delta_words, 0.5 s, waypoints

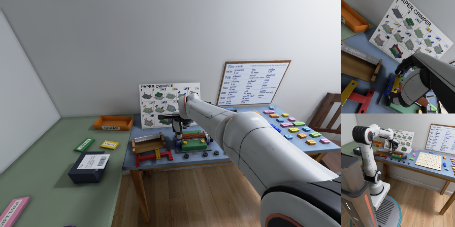R 39 497 554, 0 100 0, -9 0 100, 68, tips 21 22 176, 34 111 178, 9 112 177, -14 58 90, -30 56 81. Base. Camera 577, 0 54 84, 100 0 0

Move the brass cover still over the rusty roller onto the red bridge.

R up 16 tipleft 1 close 15t501512499i500493499m500493499r500501492l500502493 B500500500
